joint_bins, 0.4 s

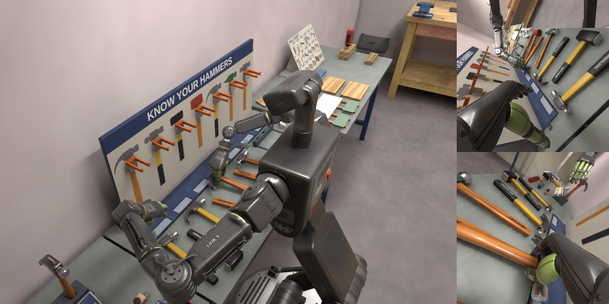R joints 60 48 -83 89 107 -52 -68, 442 -155 53, 2 4 -100, -5 100 4, 9, tips 15 30 124, 17 63 125, 7 45 63, -10 43 56, -22 42 51. L joints 51 77 -54 104 116 -65 -91, 427 310 203, 34 -6 -94, 17 98 0, 96, tips 15 12 123, 21 -106 124, 4 -106 125, -13 -107 122, -28 -104 102. Torso joints 446. Base. Camera -257 852 1186, 42 -66 -62, -85 -53 -2

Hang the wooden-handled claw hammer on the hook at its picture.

150 142 135 164 112 128 157 0 129 128 128 128 128 128 128 128 128 128 128 128 128 128 128 128 128 128 128 128 128 128 255 128 128 128 128 128 128 128 128 128 128 128 128 128 128 128 128 128 128 128
